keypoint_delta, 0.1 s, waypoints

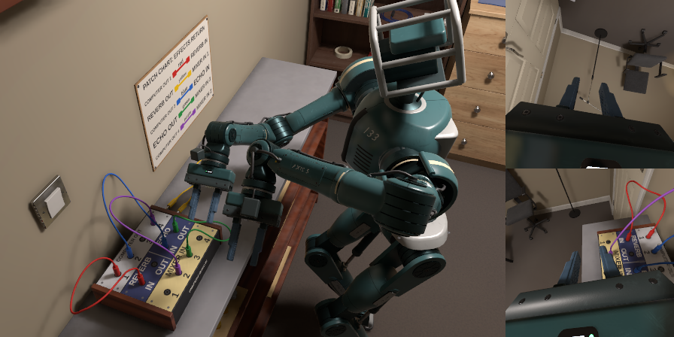R -130 839 714, -22 57 -79, -96 0 27, 36. L -25 750 533, -22 57 -79, 96 0 -27, 36. Base. Camera 1078, 0 69 72, 100 1 0

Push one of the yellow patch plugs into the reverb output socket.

R500500500 L500500500 B522580321
